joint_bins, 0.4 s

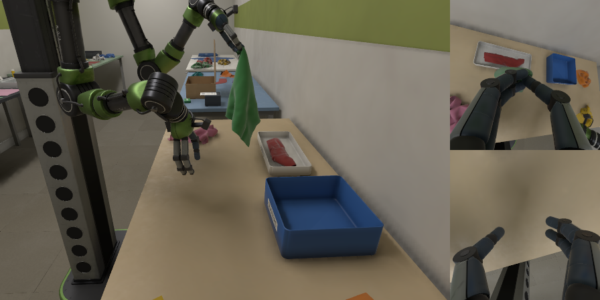R joints 36 -12 118 46 -106 80, 385 -329 158, 19 0 -98, -28 -96 -5, 68, tips 0 -43 145, 12 42 146, -12 42 147. L joints -12 12 134 42 -90 116, 550 32 446, 61 -22 -77, 0 -96 27, 0, tips 0 4 144, 12 -4 146, -12 -5 147. Torso joints 733. Base. Camera 442 -1074 524, 5 91 -40, 100 -5 0

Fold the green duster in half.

83 135 124 140 140 122 141 128 128 128 128 128 128 128 128 128 128 128 128 128 128 128 0 128 128 128 128 128 128 128 128 128 128 128 128 128
